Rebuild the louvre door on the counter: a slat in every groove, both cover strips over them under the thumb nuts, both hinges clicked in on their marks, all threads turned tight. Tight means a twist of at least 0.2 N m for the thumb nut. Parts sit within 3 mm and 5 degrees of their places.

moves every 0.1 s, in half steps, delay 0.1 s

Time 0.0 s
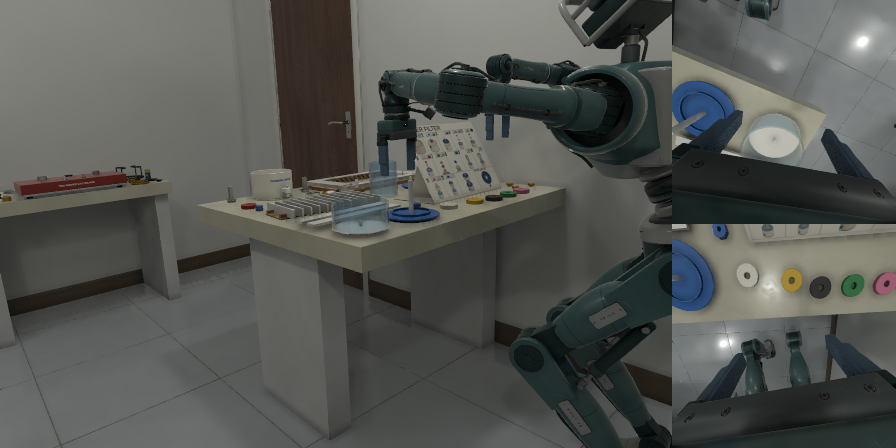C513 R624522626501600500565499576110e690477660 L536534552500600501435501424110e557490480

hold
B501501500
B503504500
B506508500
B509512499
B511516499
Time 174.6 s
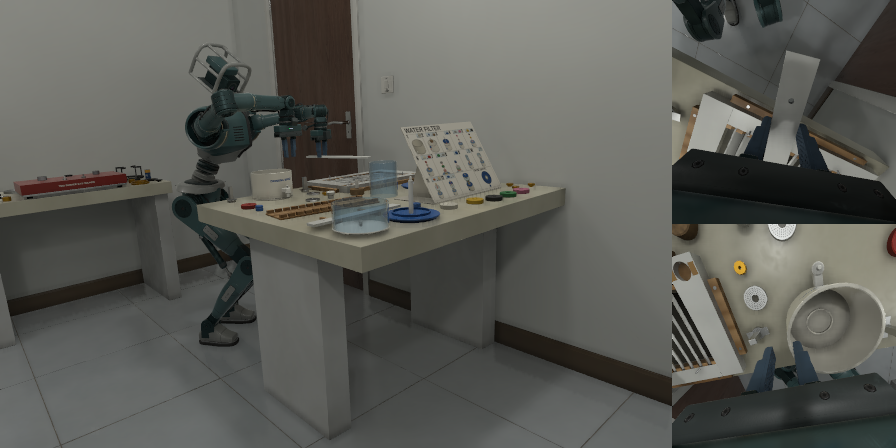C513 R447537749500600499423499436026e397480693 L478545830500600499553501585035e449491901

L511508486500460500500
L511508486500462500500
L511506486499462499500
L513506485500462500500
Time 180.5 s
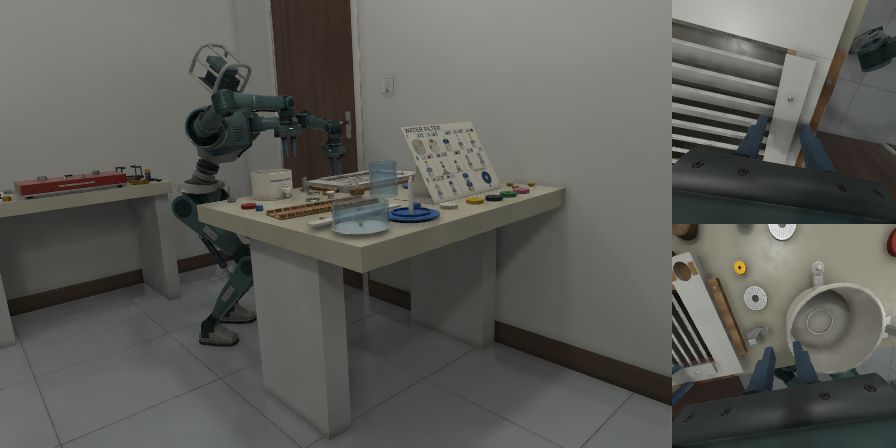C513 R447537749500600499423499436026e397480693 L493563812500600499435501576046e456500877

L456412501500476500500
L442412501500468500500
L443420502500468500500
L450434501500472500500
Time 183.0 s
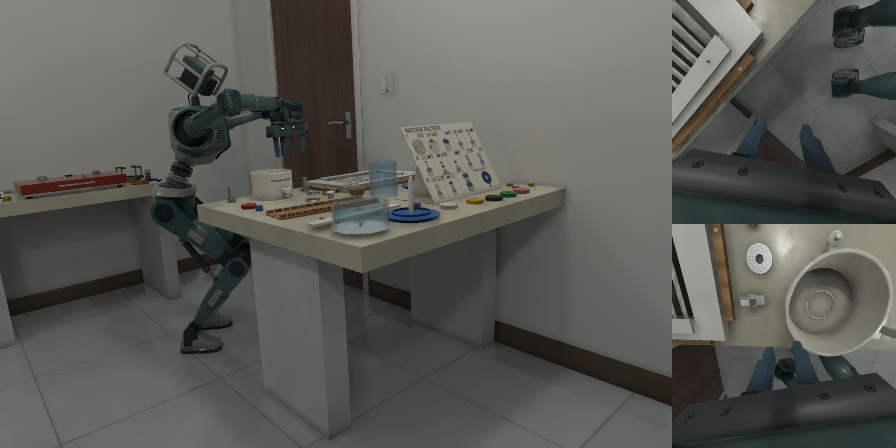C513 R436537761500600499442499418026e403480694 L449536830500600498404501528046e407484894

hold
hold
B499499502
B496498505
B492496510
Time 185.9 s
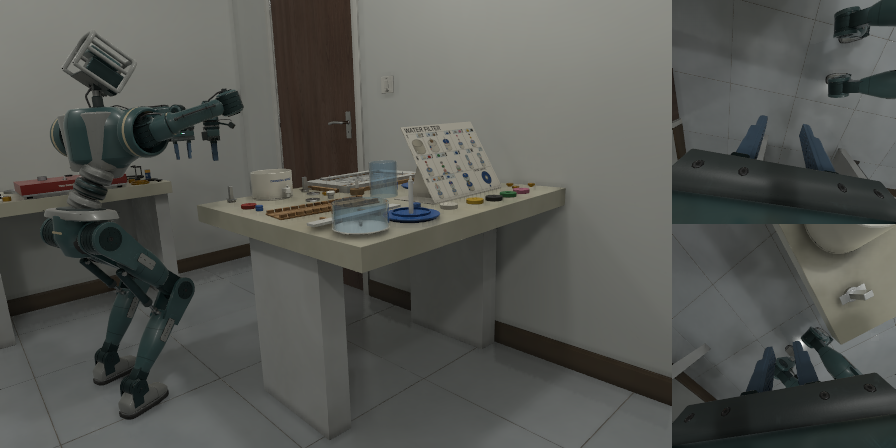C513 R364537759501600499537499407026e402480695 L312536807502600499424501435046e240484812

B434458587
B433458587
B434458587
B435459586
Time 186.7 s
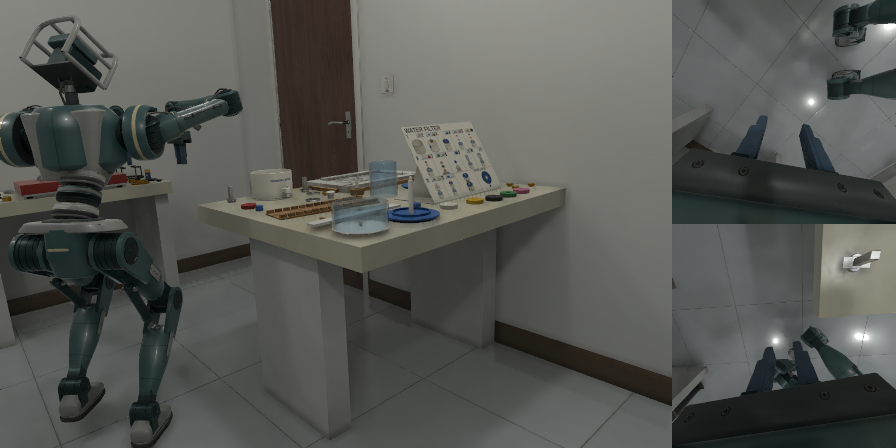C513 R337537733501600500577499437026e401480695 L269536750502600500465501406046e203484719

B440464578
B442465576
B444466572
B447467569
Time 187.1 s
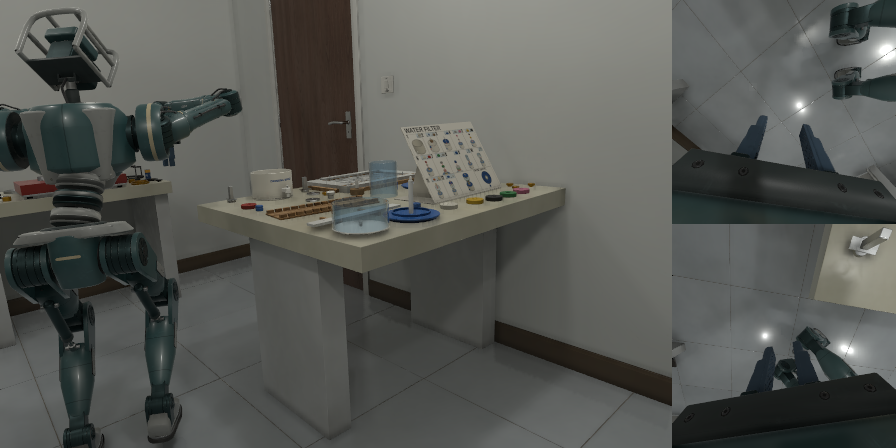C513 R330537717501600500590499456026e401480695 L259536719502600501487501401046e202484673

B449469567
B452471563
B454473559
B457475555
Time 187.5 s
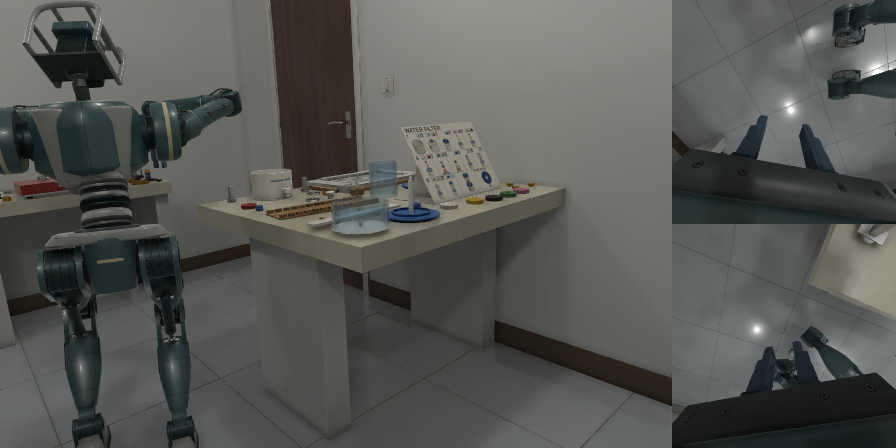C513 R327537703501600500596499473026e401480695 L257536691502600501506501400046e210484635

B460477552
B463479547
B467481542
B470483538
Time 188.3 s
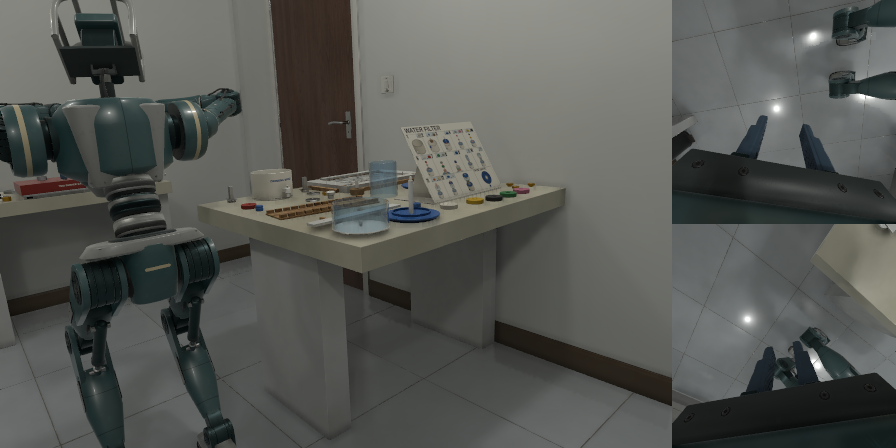C513 R327537685501600500600499497026e401480694 L262536657501600501530501405046e231484589

B489494514
B493496509
hold
hold
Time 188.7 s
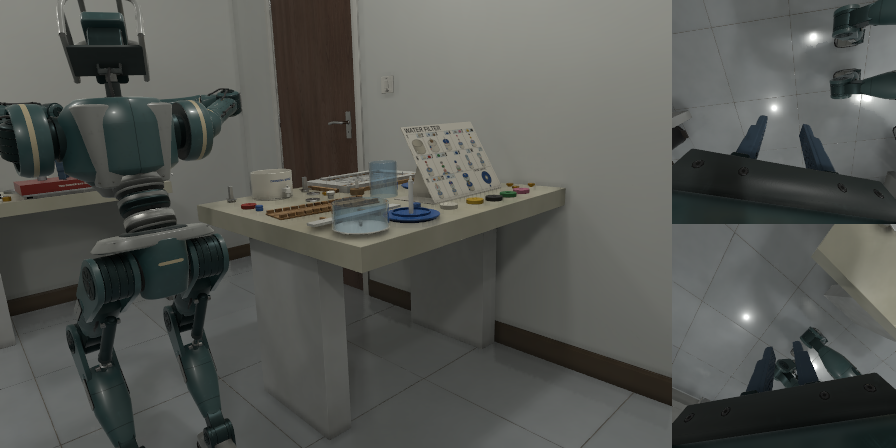C513 R327537682500600500600499501026e401480694 L264536652501600501534501406046e236484581

hold
hold
hold
B499500500
B496500502
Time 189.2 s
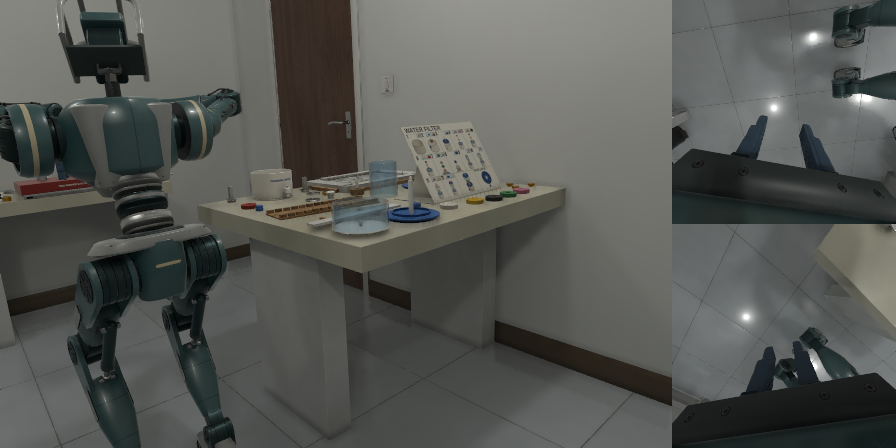C513 R327537682501600500600499501026e401480694 L264536652501600501534501406046e236484581

B490500504
B484500506
B478501507
B473501509
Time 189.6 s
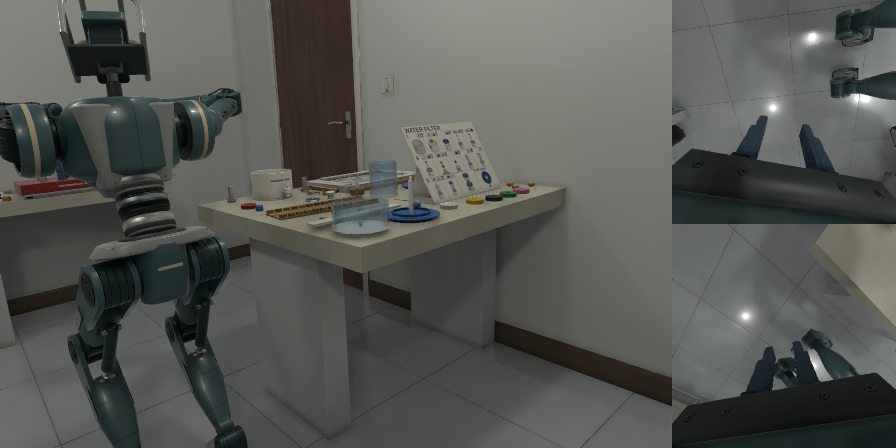C513 R329537679501600500600499502026e402480692 L266536647501600501535501406046e238484577

B467501512
B462501514
B457501515
B453501517
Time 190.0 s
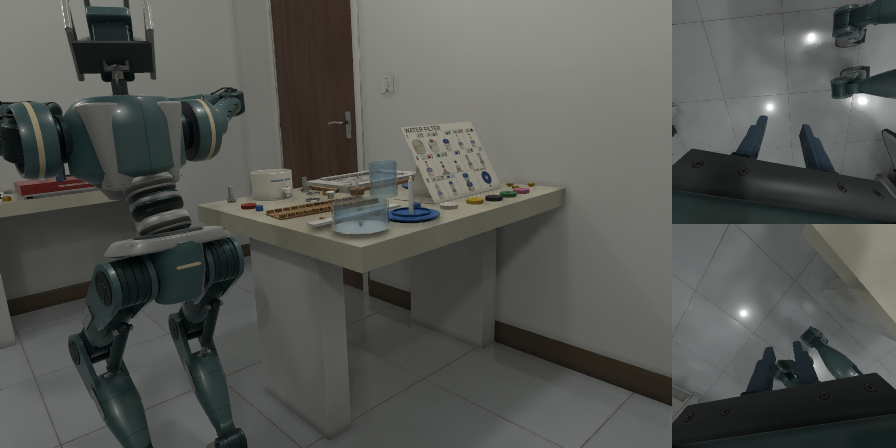C513 R334537667501600500600499506026e406480683 L272536633501600501538501407046e247484563

B448501519
B444501520
B440501521
B437500522
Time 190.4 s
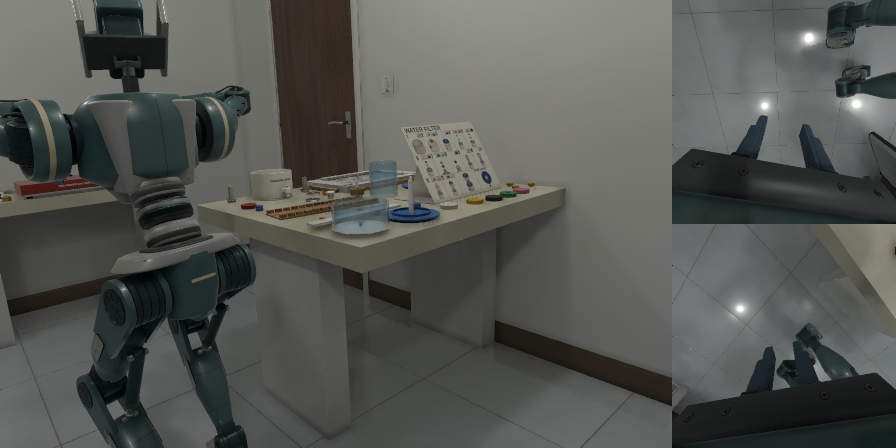C513 R343537648501600500599499511026e414480670 L283536612501600501543501410046e261484541

B434500524
B431501525
B428501526
B427501526
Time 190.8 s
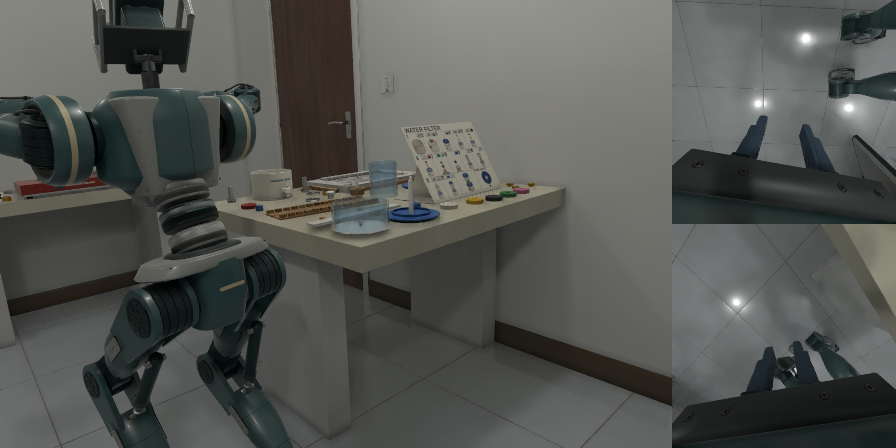C513 R357537626501600500598499518026e426480653 L299536585501600501549501413046e282484514

B425501527
B424501527
B423500528
B423500528
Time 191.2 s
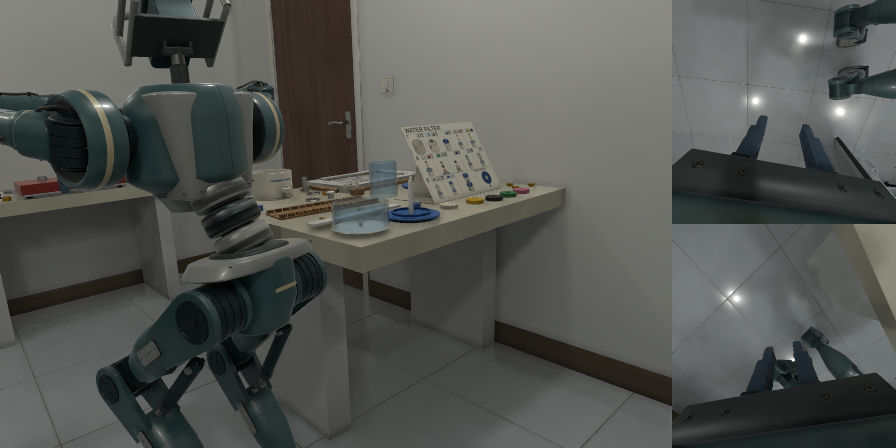C513 R373537602501600501597499526026e440480635 L319536557501600501556501417046e307484485

B423501528
B423501527
B425501527
B426500526
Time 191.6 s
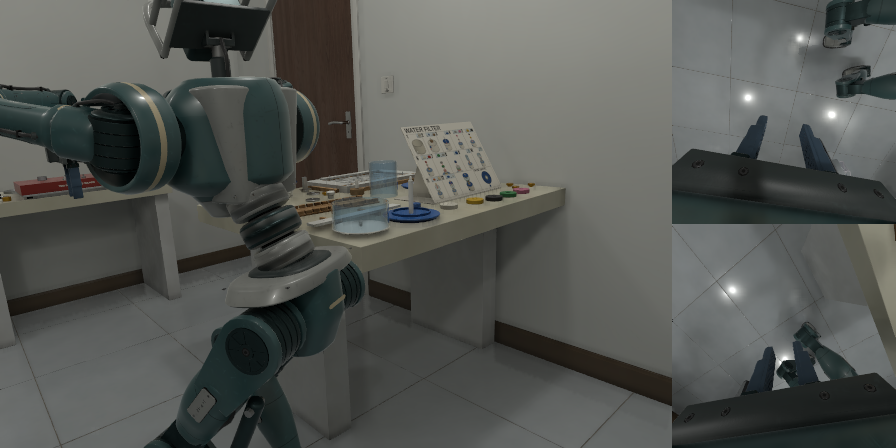C513 R392537579500600501594499534026e456480617 L342536530501600502563501422046e336484457

B428501526
B430501525
B433501524
B436501523
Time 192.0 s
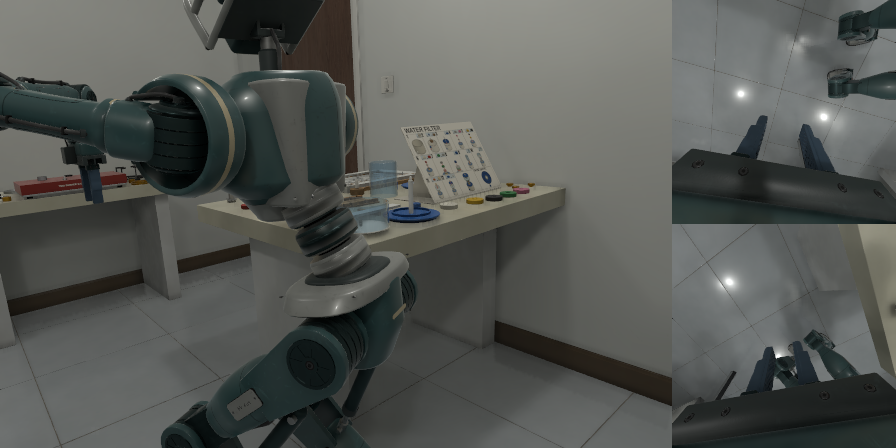C513 R411537560500600501591499541026e472480602 L365536507501600502568501427046e365484433

B440501522
B443501520
B447501519
B451501517
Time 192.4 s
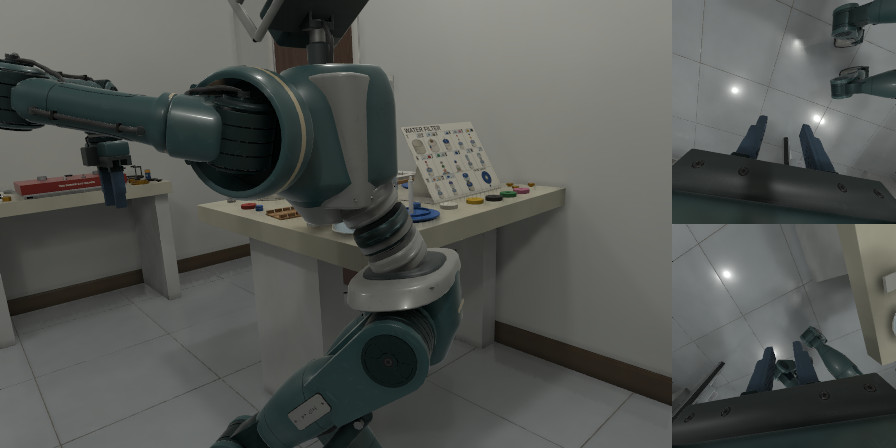C513 R429537544500600501589499546026e487480590 L386536489501600502573501431046e391484415

B456500516
B461500514
B466501512
B472501510
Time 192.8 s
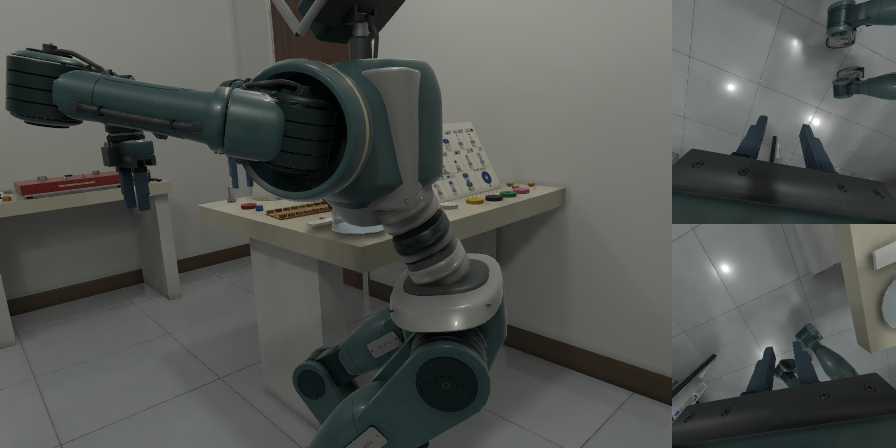C513 R442537534500600501587500550026e499480582 L401536477500600502576501435046e410484402

B477501508
B483500506
B488500504
B494500503
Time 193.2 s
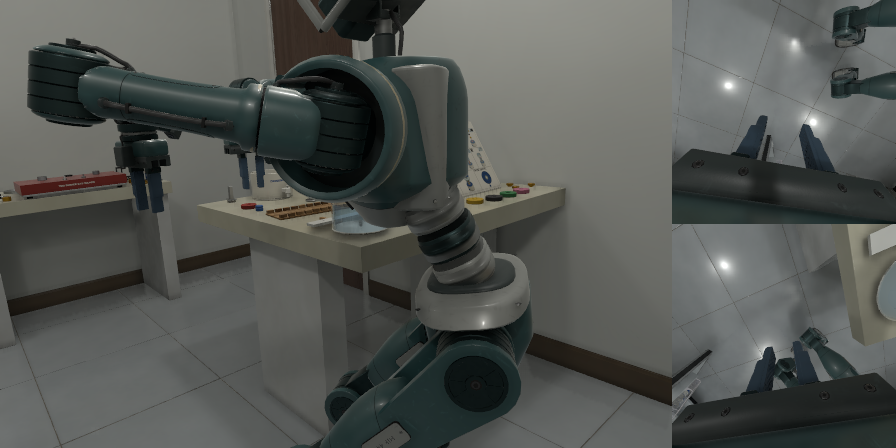C513 R449537529500600501585499552026e506480577 L410536470500600502577501436046e422484395

hold
hold
hold
hold
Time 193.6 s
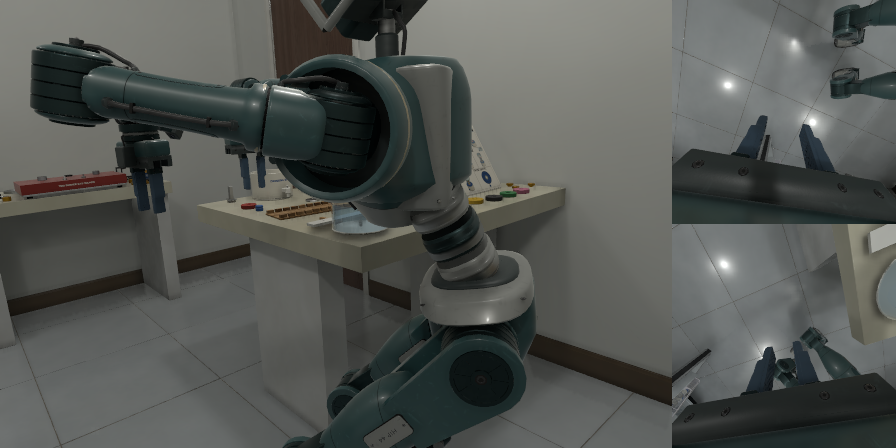C513 R449537529500600501585499552026e506480577 L410536470501600502577501437046e423484395

hold
B498499500
B491495500
B482490500
B472484499
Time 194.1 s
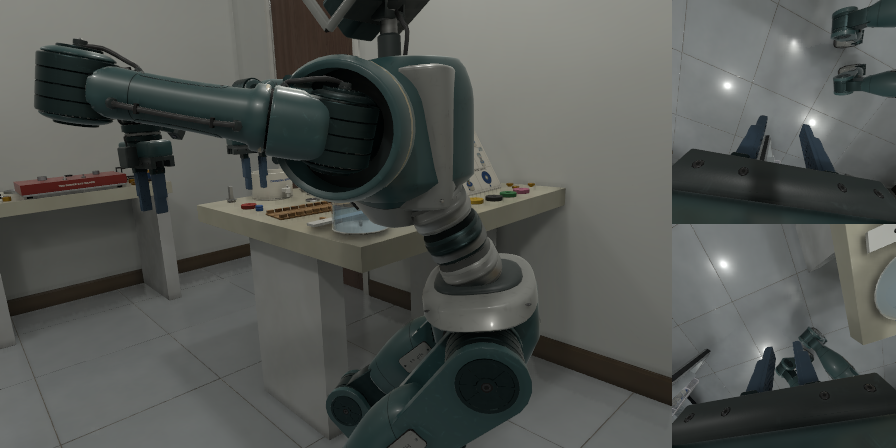C513 R452537530501600501585499552026e509480578 L413536471501600502577500437046e427484396

B464479499
B457475499
B451472499
B446469498
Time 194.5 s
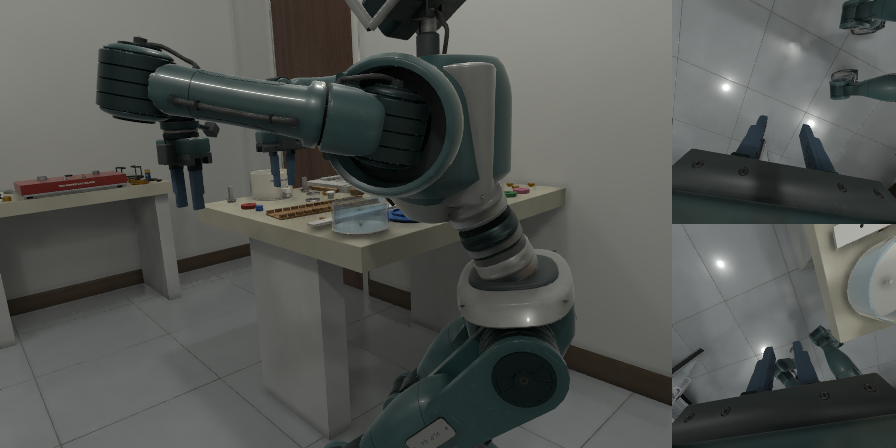C513 R469537533500600501585499552026e523480581 L430536475501600502577500436046e440484399

B442466498
B440465498
B439465499
B439466499
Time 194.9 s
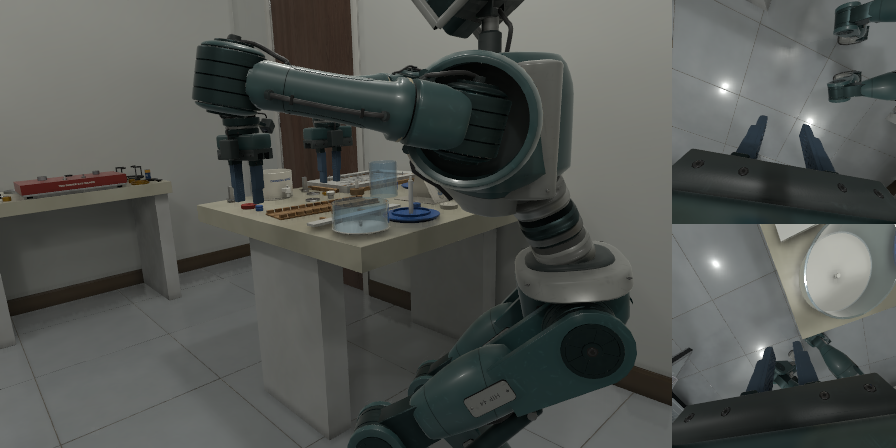C513 R497537540500600501586499552026e551480586 L458536481501600502577501436046e466484405

B441467498
B445469498
B450471498
B456474499
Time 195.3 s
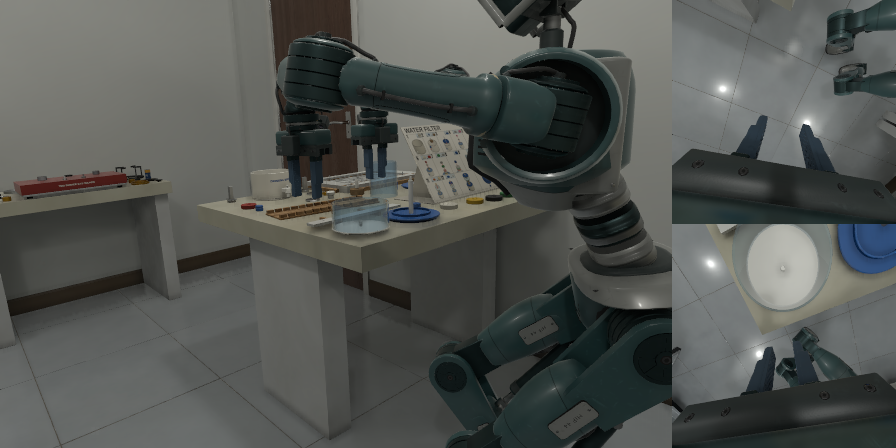C513 R525537545500600501586500551026e579480592 L485536487500600502576501436046e494484411

B463478499
B471483500
B480488500
B489494500
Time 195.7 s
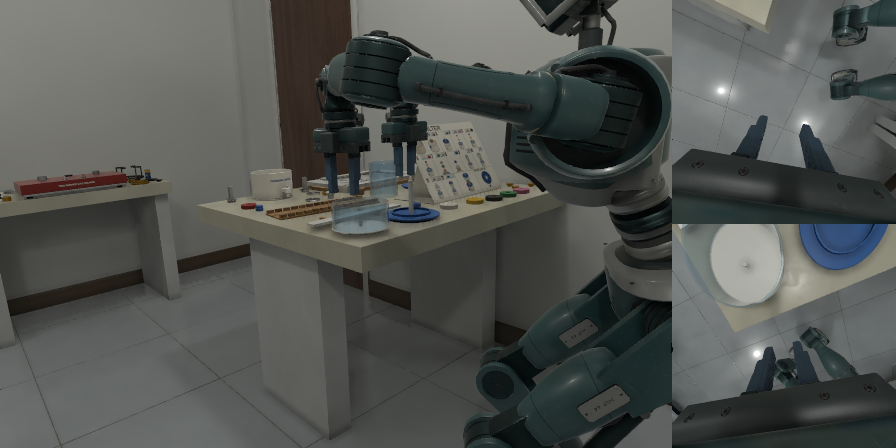C513 R542537549500600501586500551026e598480596 L502536490500600502576501435046e513484415

hold
hold
hold
hold
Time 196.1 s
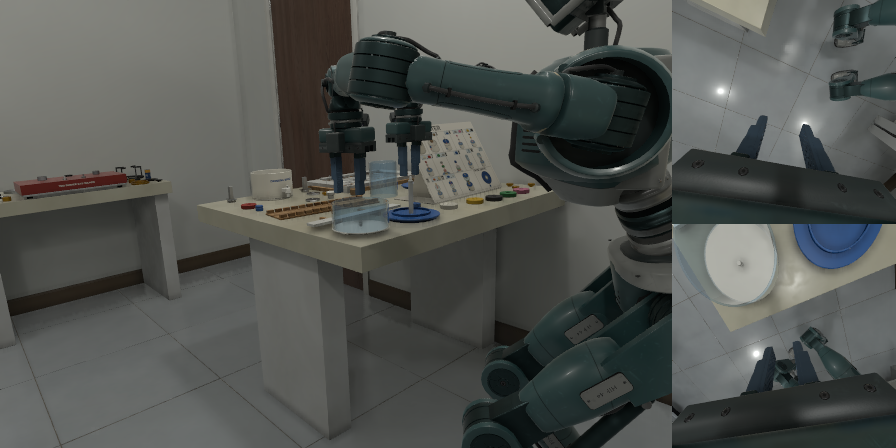C513 R543537549500600501586499551026e601480596 L504536491501600502576501435046e516484416

hold
B502499497
B507495488
B516488474
B525480459
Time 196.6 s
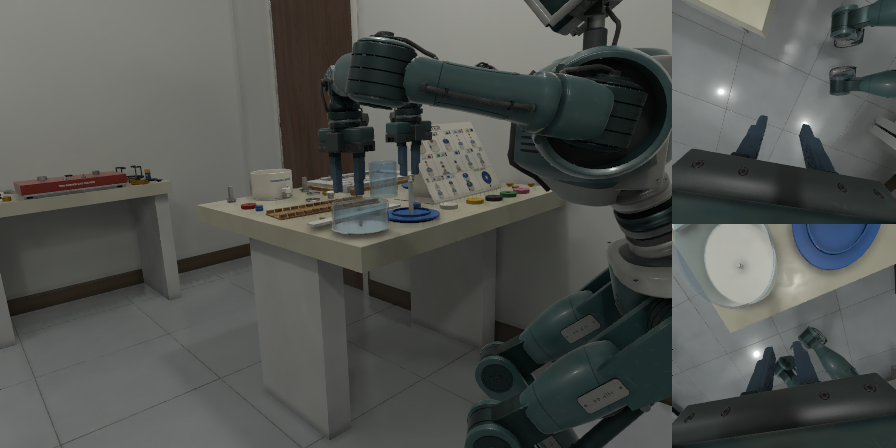C513 R544537550500600501587499550026e602480597 L503536493501600502576501434046e514484418

B533474446
B538469436
B542466429
B545464424
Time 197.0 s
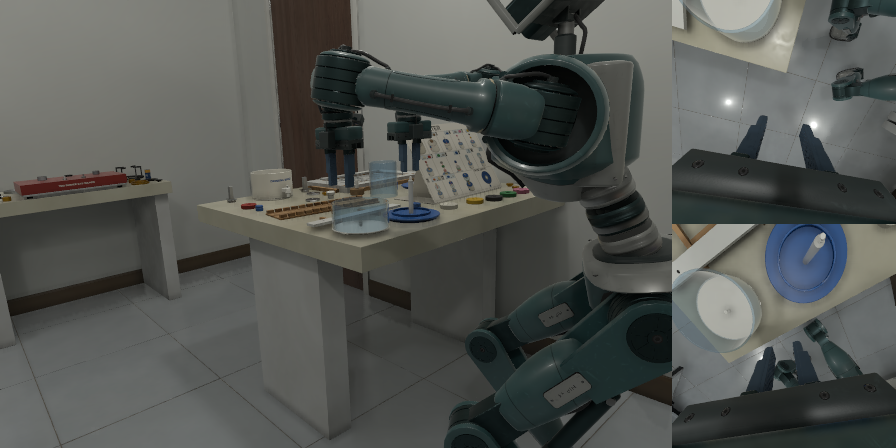C513 R548537575500600501593499537026e613480613 L500536524501600502565501424046e500484448

B545463423
B543464426
B540467432
B535472440
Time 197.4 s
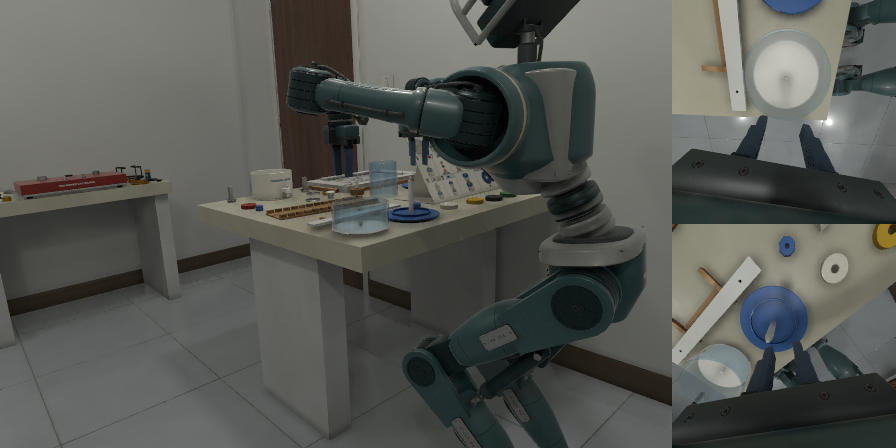C513 R561537610500600500599499515026e633480632 L503536570501600501547500412046e486484496

B529477451
B521484464
B513491479
hold
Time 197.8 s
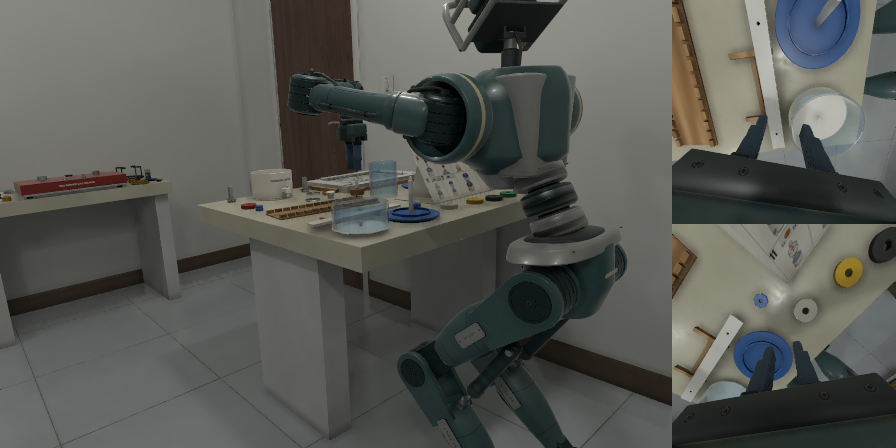C513 R575537632500600500600500500026e650480643 L512536602501600501533500405046e483484533

hold
hold
hold
hold
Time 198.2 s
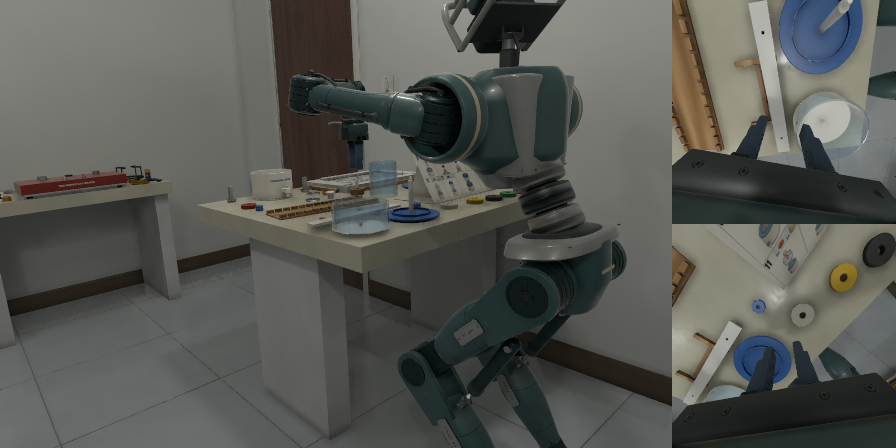C513 R576537632501600500600499499026e650480643 L512536603501600501532501405046e483484532

hold
L507506507500496500504
L514516517500492500500
L526532533500484500500
L535544547500478500500
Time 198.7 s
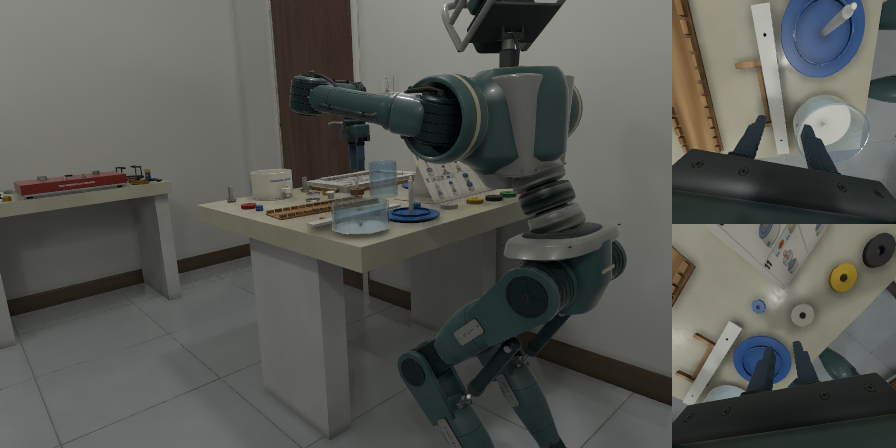C513 R576537632501600500600499499026e650480643 L513537604501600501535501406050e484485534

L545554557500474500500
L547558560500470500500
L547560560500470500500
L543560556501474501500e549526556
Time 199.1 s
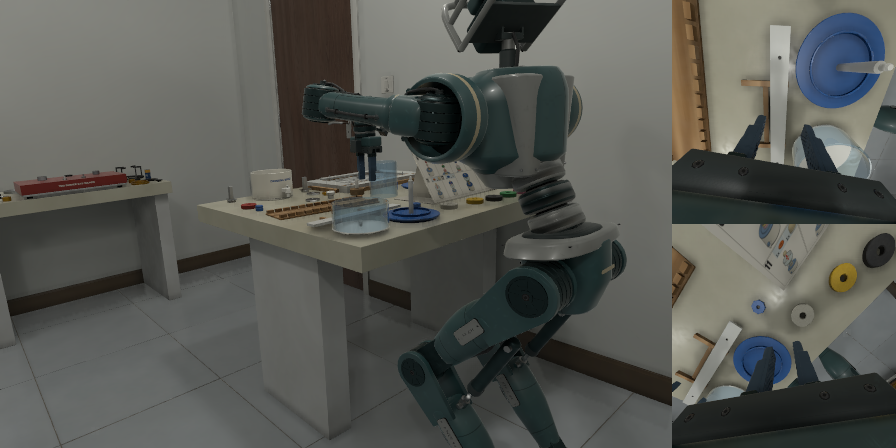C513 R576537632501600500600499499026e650480643 L523549617501600500554500416050e494492549

L532558541501482501500
L520550526501488501500
L508538511
L504526504501498499500
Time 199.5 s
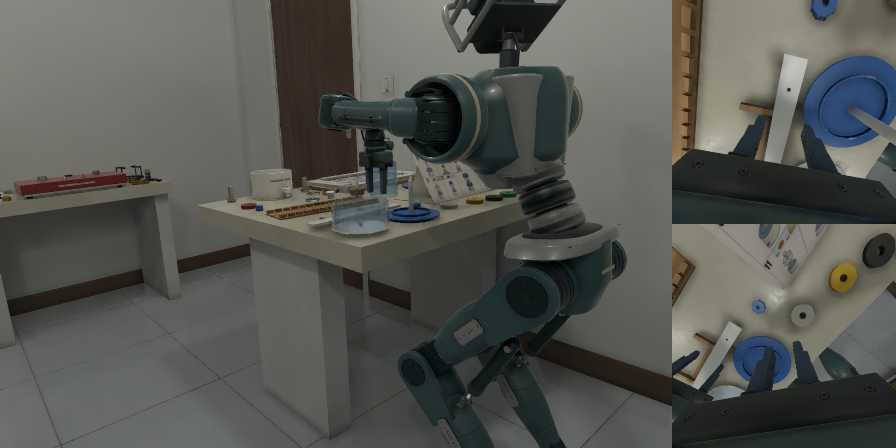C513 R576537632501600500600499499026e650480643 L529560624501600500563500423050e499496555

L501514501
L500506500
L500502500
hold
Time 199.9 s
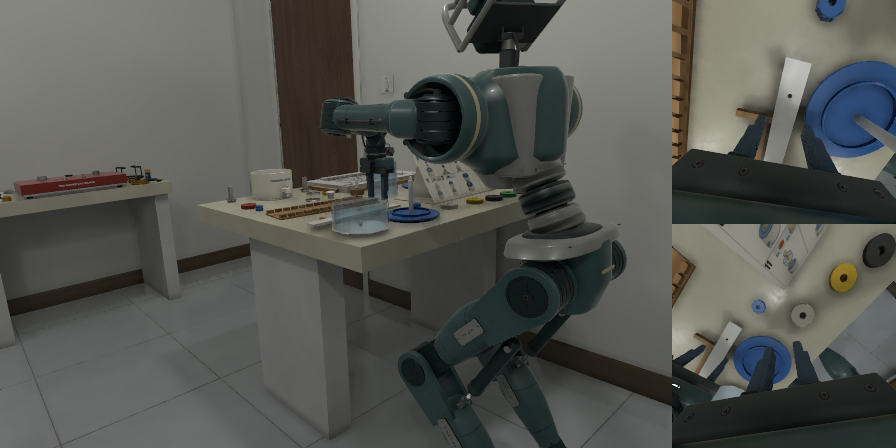C513 R576537632501600500600499499026e650480643 L529564625501600501564500423050e500498556

hold
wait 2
L499510499499500501497
L497520497
L497532497
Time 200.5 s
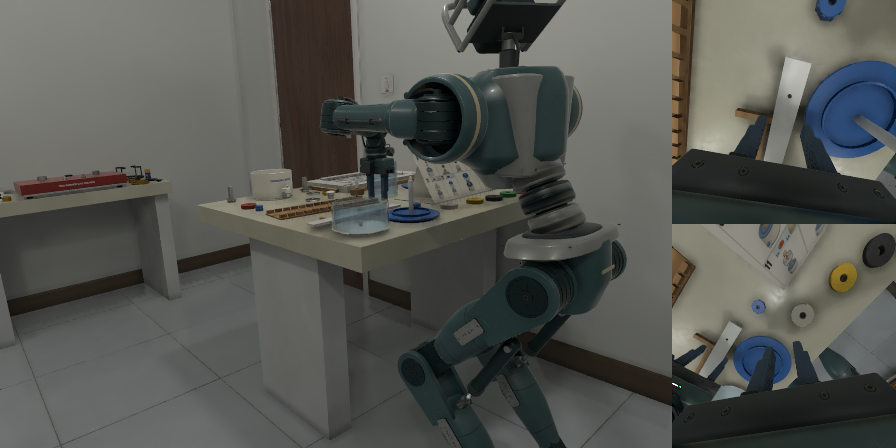C513 R576537632501600500600499499026e650480643 L529565625501600500564500423047e500499556

L497536500
L499532499
L500520500
L500510500
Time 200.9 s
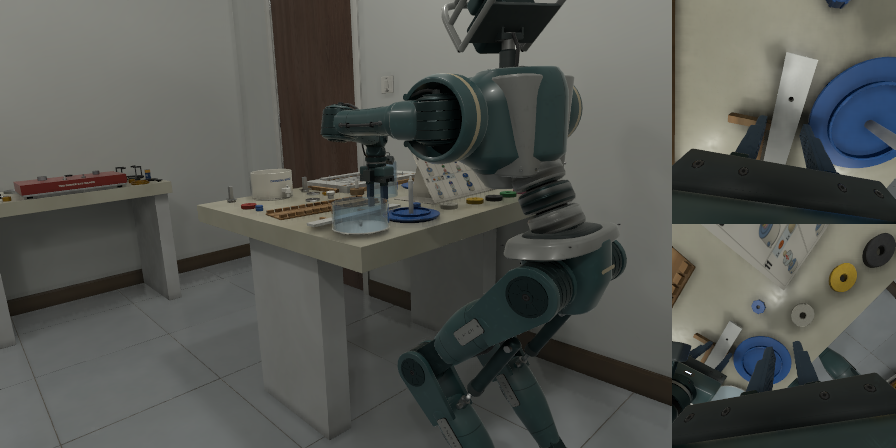C513 R576537632501600500600499499026e650480643 L529571625501600500564500423047e500503556

L500506500
hold
hold
hold
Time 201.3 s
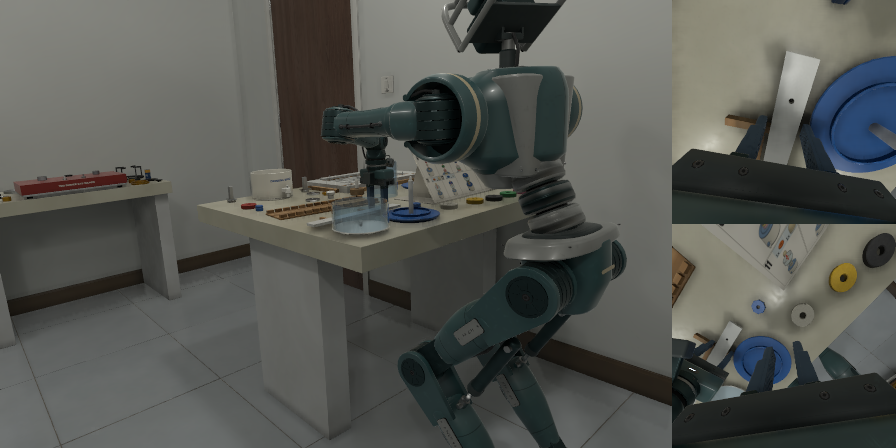C513 R576537632501600500600499499026e650480643 L529573625501600500564500423047e500503556

L500500500500498500460
L500500500500498500460
L500500500500500500460
L500500500500500500490
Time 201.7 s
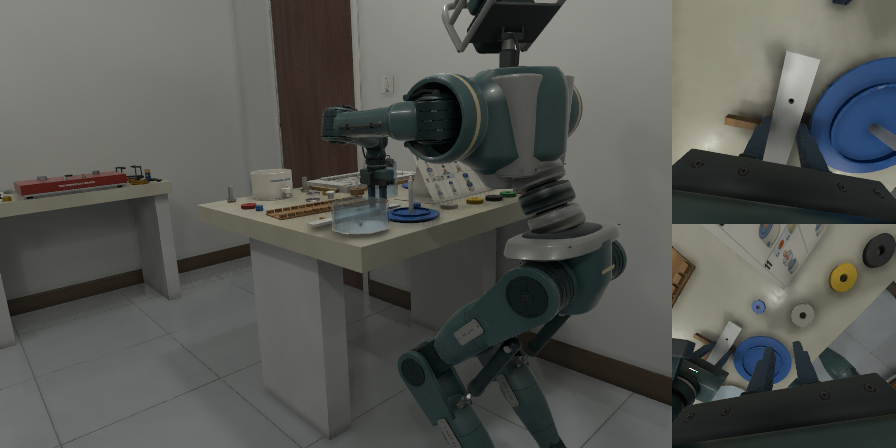C513 R576537632501600500600499499026e650480643 L529573625501600500565500424035e500503556

L500500500500500500490
L500500500500500500490
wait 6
R510502510501508501522 L500484500
R522506523503520503500 L500464500e499474499
R543510542504536504500 L500436500e497462497
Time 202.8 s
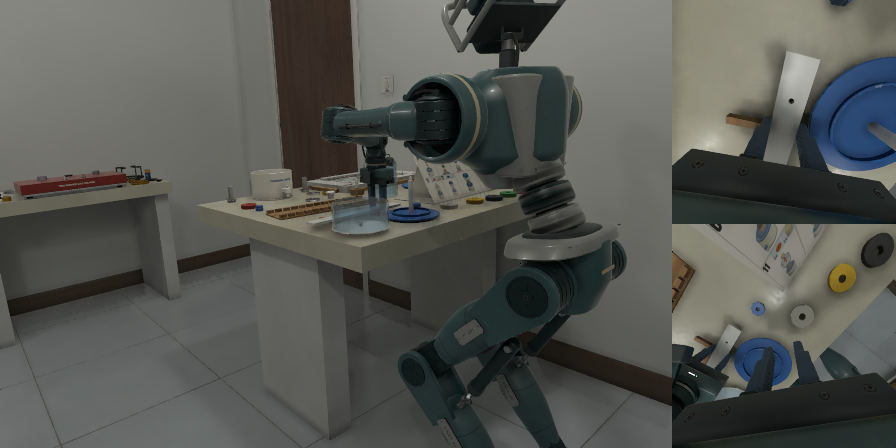C513 R577537634500600501600500496032e650480643 L529571625501600500565500424035e500503556

R559514557506550506500 L500414500e497454494
R571518570506560509500 L500398500e500448494
R576518574506564509500 L497390497e500446492
R578518574506564509500 L486396483e490448482
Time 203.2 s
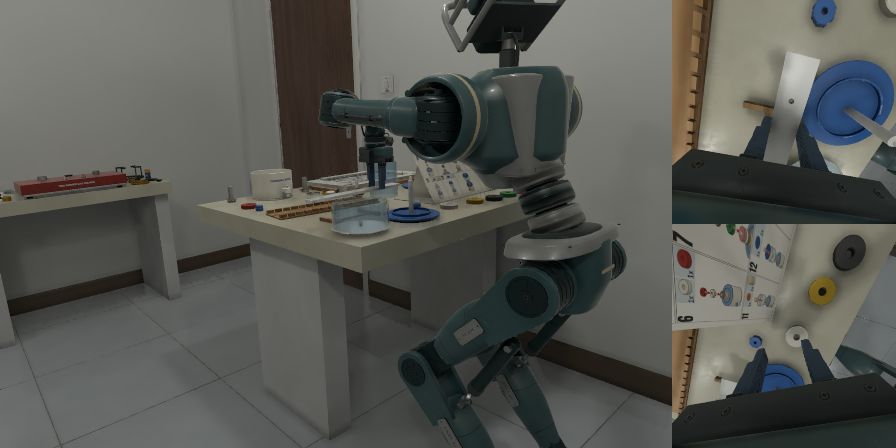C513 R590541646496600505591506460048e664485640 L529552625501600501564500424035e499493555

R577518576506564509500 L471408464e475452466
R577518576507564510500 L450440443e454466444
R577518576507566510500 L434472424e439484426
R576518574506564511500 L427496414e435496413
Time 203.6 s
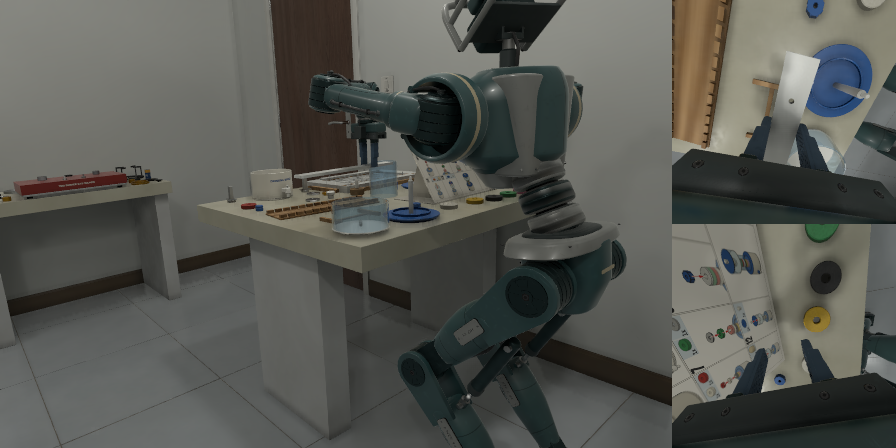C513 R606545662493599512563514423048e680492634 L521536616500600501564500424035e494484547

R577518576506564511500 L426500416
R580518576505564514500 L433502423
R577518576505564514500 L444500434
R577518576504564516500 L460500453
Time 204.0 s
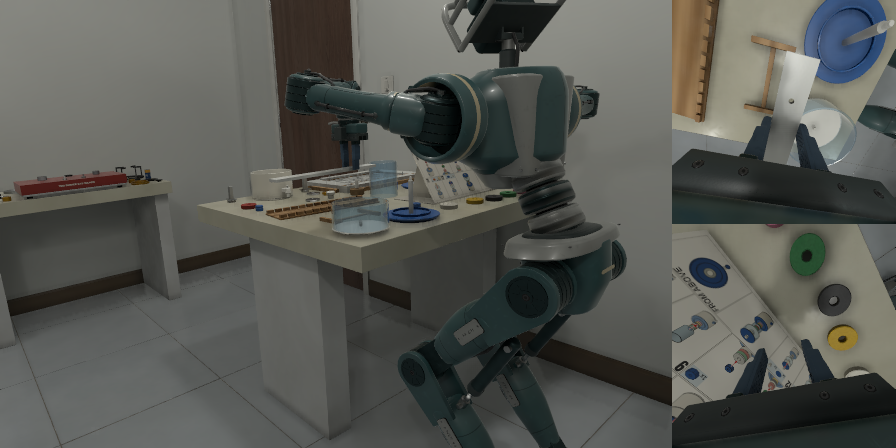C513 R622548677491598519519521404048e689498627 L506536599501600501564500424035e482484529

R575518577504562518500 L473500470
R577518576503562520500 L487500484
R578518574503562520500 L493500493
R577518576503562520500
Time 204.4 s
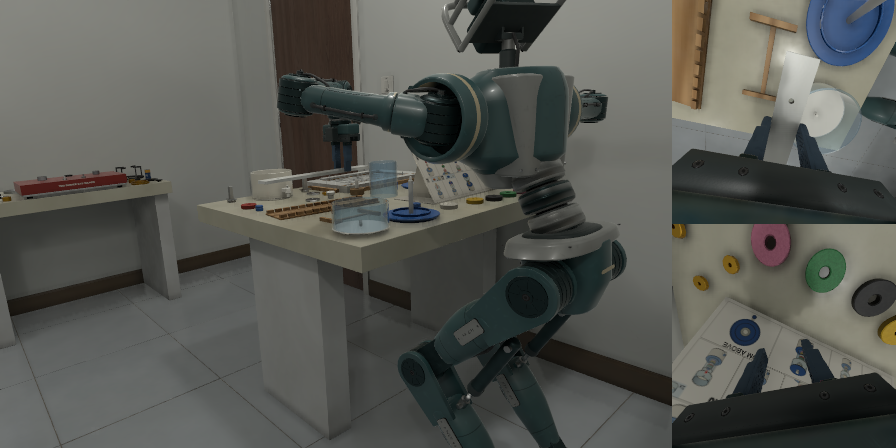C513 R638552693489596526472522406048e693502623 L502536593500600501564500423035e478485521

R577518576504562521500
R577516576503562523500
R577516576503562525500
R576518574503560525500
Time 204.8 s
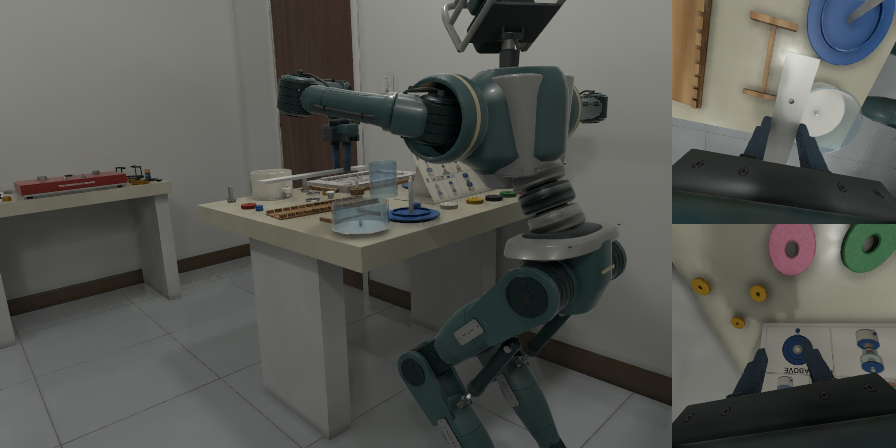C513 R655556709487594532431515429048e694502623 L501536593500600501564500424035e478485521

R574522573501558524500
R560528562503548520500
R542536546503536514500e473492524 Le500502500
R524536524501520507500
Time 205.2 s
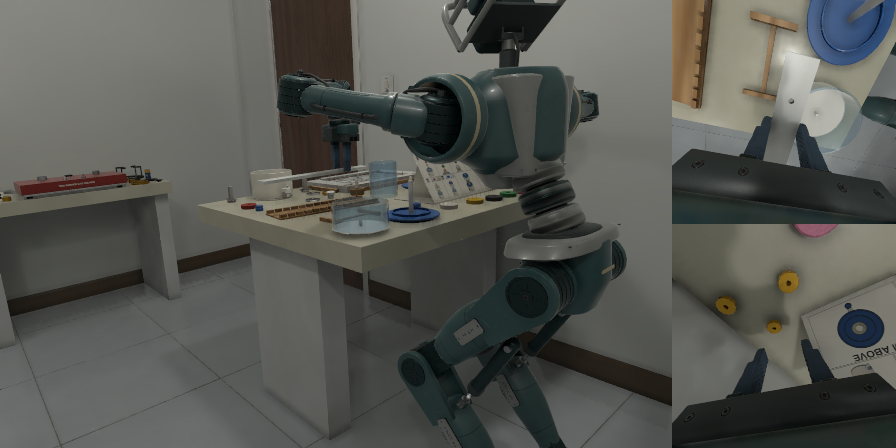C513 R670563723487591539407502463048e688501628 L501536593500600501564500424035e478485521

R508526511
R501518501500502500500
R499508501
hold
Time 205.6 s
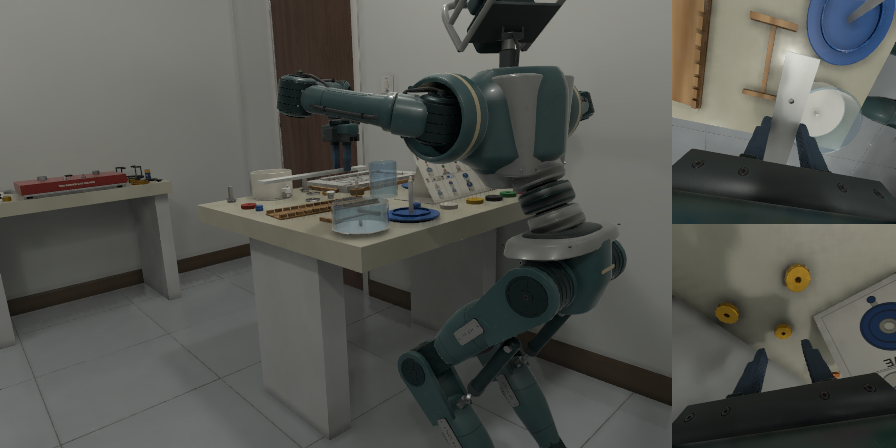C513 R671566725487591540406501467048e686501630 L501536593500600501564500424035e478485521

hold
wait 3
R499510499501498501492
R499522499
R500534497
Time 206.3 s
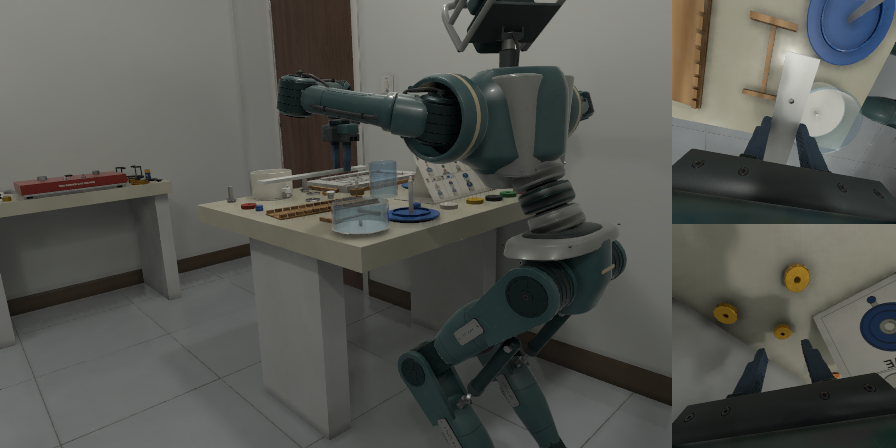C513 R671567725487591540406501466044e686501630 L501536593500600501564500424035e478485521

R499538499
R500532500
R500522500
R500510500
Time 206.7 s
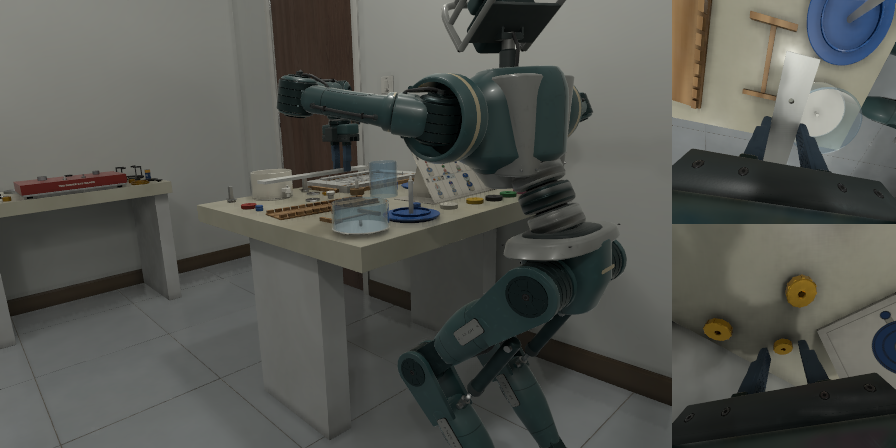C513 R671574724486591540406501466040e685502631 L501536593500600501564500424035e478485521

R500506500
hold
hold
hold
